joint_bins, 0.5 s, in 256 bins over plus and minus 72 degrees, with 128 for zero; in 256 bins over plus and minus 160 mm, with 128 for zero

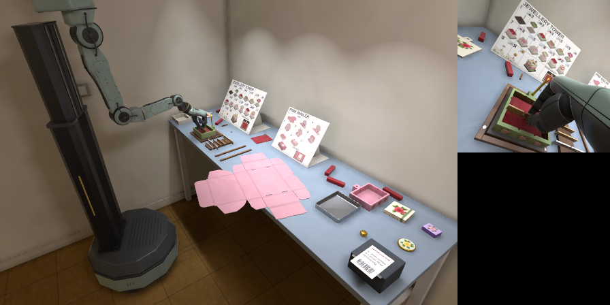R joints -31 2 93 -16 -54 23, 560 252 69, 10 3 -99, 97 20 10, 0, tips 19 47 149, 22 65 150, 8 54 78, -13 51 69. Torso joints 784. Base. Camera 507 -1412 824, 12 86 -50, 99 -16 -5

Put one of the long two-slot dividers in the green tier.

128 128 123 127 132 130 0 128 127 128 128 128 128 128 128 128 128 128 128 128 128 128 128
